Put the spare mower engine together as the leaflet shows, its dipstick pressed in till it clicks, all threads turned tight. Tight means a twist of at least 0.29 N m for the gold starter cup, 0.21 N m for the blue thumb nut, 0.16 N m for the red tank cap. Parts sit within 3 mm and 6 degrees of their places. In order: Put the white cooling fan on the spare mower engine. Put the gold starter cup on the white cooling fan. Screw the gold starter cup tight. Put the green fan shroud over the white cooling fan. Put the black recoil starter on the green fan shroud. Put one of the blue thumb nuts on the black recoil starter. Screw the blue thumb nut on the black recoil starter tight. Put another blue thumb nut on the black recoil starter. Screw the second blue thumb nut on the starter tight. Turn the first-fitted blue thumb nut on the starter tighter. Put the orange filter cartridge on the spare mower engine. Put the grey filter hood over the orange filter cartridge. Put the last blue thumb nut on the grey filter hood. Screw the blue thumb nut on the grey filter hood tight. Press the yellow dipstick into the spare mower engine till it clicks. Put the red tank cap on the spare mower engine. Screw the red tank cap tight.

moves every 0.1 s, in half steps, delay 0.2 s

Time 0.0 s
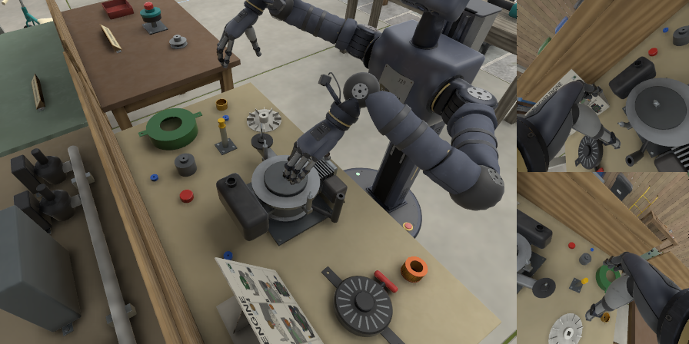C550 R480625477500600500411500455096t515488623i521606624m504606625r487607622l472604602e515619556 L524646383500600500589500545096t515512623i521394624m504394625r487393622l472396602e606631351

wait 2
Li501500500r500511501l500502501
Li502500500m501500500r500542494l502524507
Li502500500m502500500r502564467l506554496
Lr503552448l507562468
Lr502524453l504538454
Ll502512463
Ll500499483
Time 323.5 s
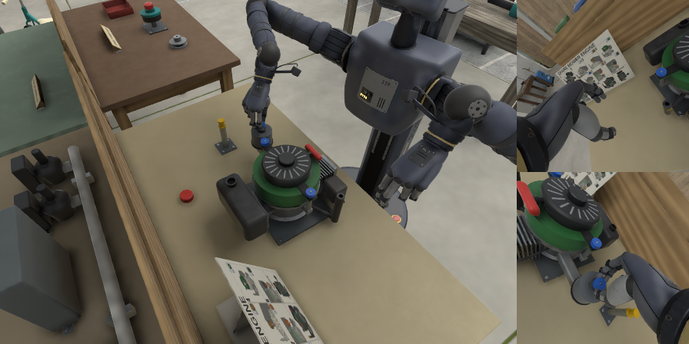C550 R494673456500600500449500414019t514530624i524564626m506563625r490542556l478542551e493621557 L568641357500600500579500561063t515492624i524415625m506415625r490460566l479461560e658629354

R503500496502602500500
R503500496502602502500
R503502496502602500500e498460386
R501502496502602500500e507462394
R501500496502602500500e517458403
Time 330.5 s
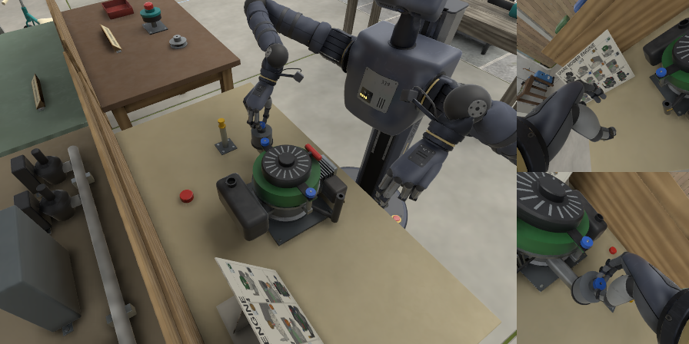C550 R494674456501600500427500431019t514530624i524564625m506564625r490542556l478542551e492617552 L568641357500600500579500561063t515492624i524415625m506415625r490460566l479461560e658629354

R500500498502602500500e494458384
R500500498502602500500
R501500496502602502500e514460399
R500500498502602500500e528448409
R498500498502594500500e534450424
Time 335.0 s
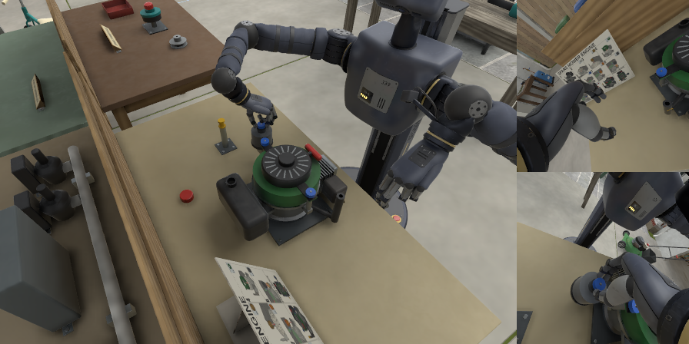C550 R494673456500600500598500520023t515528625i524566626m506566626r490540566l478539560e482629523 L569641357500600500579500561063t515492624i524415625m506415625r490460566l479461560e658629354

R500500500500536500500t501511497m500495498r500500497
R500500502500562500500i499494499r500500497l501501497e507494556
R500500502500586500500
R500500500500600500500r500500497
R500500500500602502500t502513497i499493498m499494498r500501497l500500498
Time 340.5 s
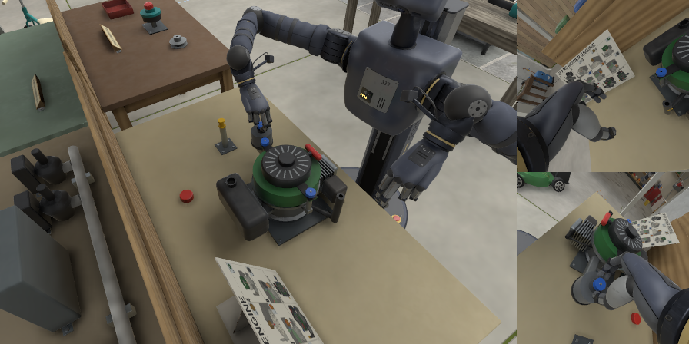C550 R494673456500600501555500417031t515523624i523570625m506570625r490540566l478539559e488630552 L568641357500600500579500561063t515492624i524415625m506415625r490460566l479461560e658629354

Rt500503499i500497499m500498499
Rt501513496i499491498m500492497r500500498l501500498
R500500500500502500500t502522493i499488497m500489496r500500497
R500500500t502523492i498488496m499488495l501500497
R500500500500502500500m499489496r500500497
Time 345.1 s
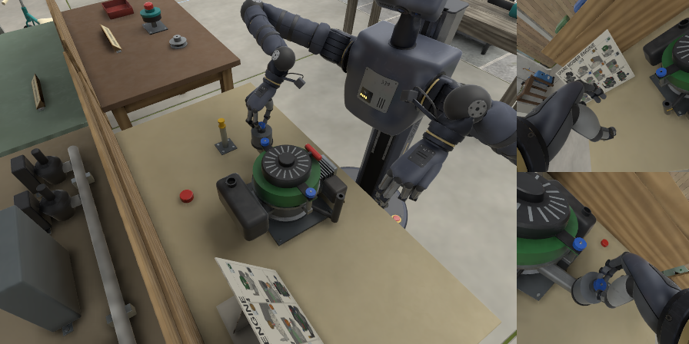C550 R494674456500600500418500443018t511529624i524562625m506563625r490543555l478542551e489619547 L568641357500600500579500561063t515492624i524415625m506415625r490460566l479461560e658629354

hold
hold
hold
R502500500500512500500t503520493m500487495
R502500502500522500500t491514495i499492497m500489496
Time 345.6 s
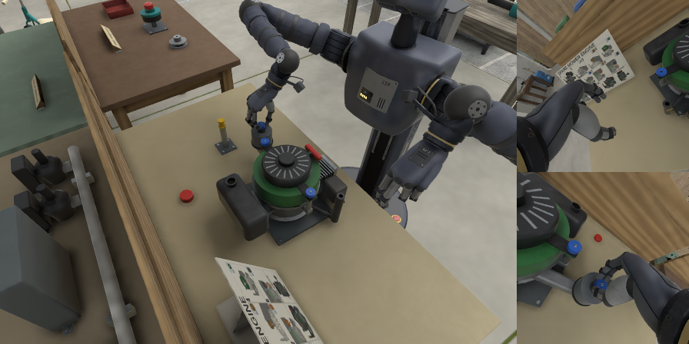C550 R494674455500600500411500455016t522531624i523561624m506564625r490543555l478542551e488618543 L568641357500600500579499561063t515492624i524415625m506415625r490460566l479461560e658629354

R504498503500524500500e497484477
R501498504500524500500
Rt493511496i499494498m500488495
R501500506502506498500t494512495
hold
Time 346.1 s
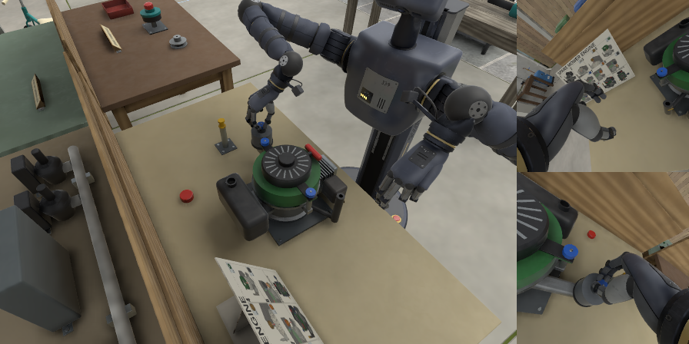C550 R494674455499600499405499470007t526539622i523558624m506564625r490543555l478542551e487615537 L569641356500600500579499561063t515492624i524415625m506415625r490460566l479461560e658629354

hold
Rt496509496i499496499m499490496
Rt499503499i500499500m500497499
Rt500499500i500501500m500501500
Rt500498500i500502500m500502500
Rt499497501i500503500m500503500
Rt499495501i500503500m500503500
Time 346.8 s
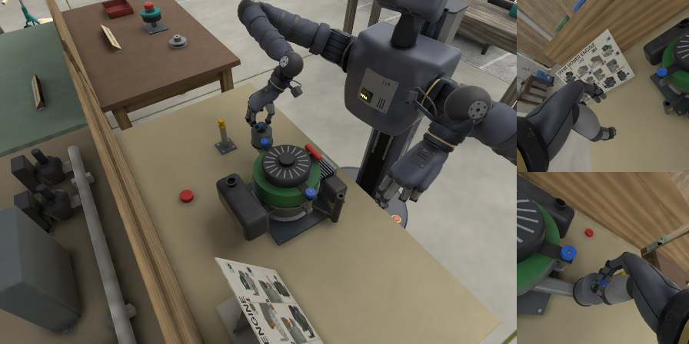C550 R494674455500600500404500473009t526538622i523560624m506566626r490543555l478542551e487615536 L568641356500600500579499561063t515492624i524415625m506415625r490460566l479461560e658629354

Rt493488502i500508500m500505499r500498504l500498504
Rt489486502i500509501m500503500l500499503
Rt491490502i500508501r500498507l501498506
Rt495496501i500503501r500500504
Rm500499500r500500503l500500503
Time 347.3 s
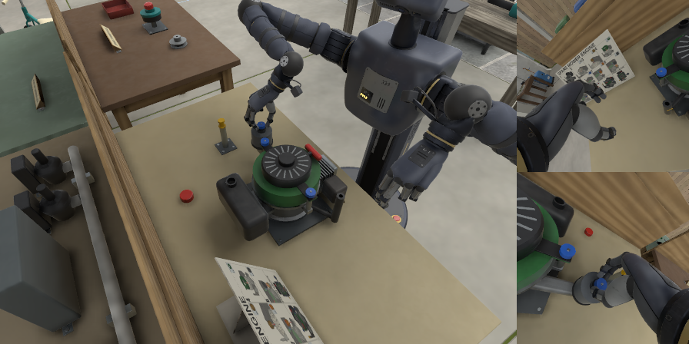C550 R494674456500600500404500473028t521527624i524568625m506571625r490541558l478540553e487615537 L568641357500600500579500561063t515492624i524415625m506415625r490460566l479461560e658629354

Rt499500500i500499500r500500502l500500502
Rr500500502l500500502
Rr500500502
R500498500r500500502
hold
Rr500499501
R500500500
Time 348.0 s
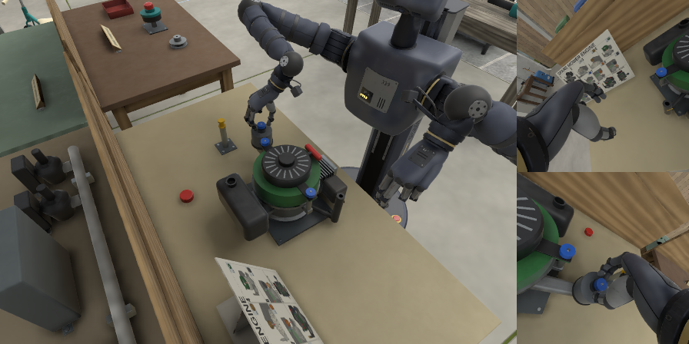C550 R494674455500600500404500473033t516523625i524571625m506571626r490541565l478539559e487615537 L569641357500600500579500561063t515492624i524415625m506415625r490460566l479461560e658629354

hold
R500500500500496500500
R500498502500484500500
R499498506500470500500
R499498506498464500500
R500500502498466500500t499504500i500495500m500495500
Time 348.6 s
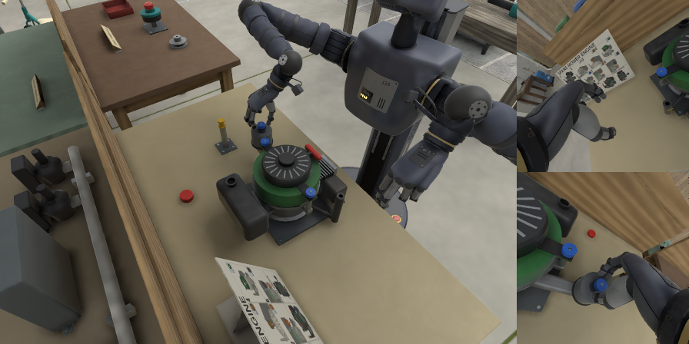C550 R494673456500600500407500464033t516523625i524571625m506571626r490540566l478539559e487615538 L569641356500600500579499561063t515492624i524415625m506415625r490460566l479461560e658629354

R500502500500466500500t499511500i500489500m500494500
R500504500500466500500t500505500i500495500m500494500e511510534
R500504500500478500500t500505500i500494500m500494500
Rt501508498i499496499m500497499
Rt502522492i498488496m500491495r500500498l501500498
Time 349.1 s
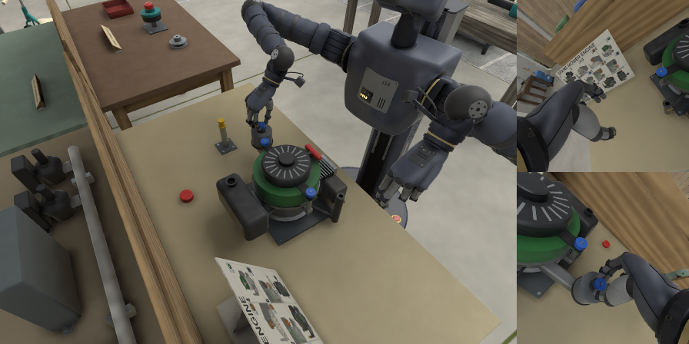C550 R494674456500600500423500437023t515527625i524565626m506565626r490540566l478539559e489620549 L569641357500600500579499561063t515492624i524415625m506415625r490460566l479461560e658629354

Rt503535485i497482493m499485492r500500497
Rt504537483i497480492m499483492l501500497
Rt504537483r500500497
R500500500500502500500t504529488i498484494m500487495r500500497l501500498
Rt504526490i498485495m500489495l500500498
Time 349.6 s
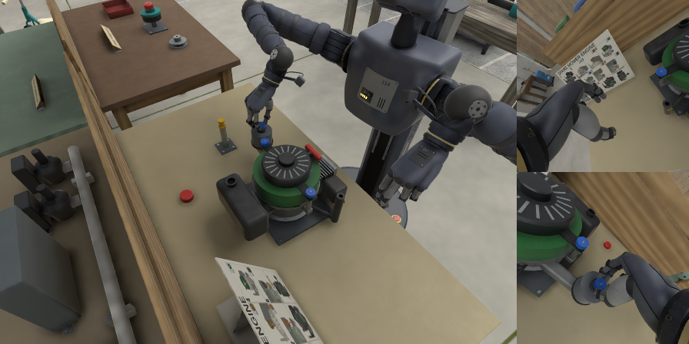C550 R494674456500600500423500436018t514530624i523563625m506563625r490540563l479539557e490620550 L569641357500600500579500561063t515492624i524415625m506415625r490460566l479461560e658629354

Rr500500497l500500498
Rl500500498
hold
R500500500500504500500r500501498l500501498
R500500498500516500500
R500500498500530500500
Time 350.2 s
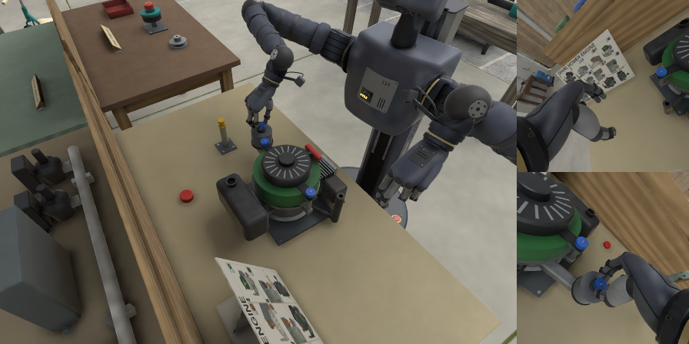C550 R494674456500600500423500437019t514530624i524563626m506564625r490540559l479540553e490620550 L569641357500600500579500561063t515492624i524415625m506415625r490460566l479461560e658629354

R500500498500536500500t505530488i497484494m500486494r499501499l500501499
R500500498500538500500t507533485i497482493m499484493
R498500498500538500500t508536483i497481493m499482492r500501499l500501499
R498500500502534500500t506529488i498486495m499485494r500501499
R500498502500522500500
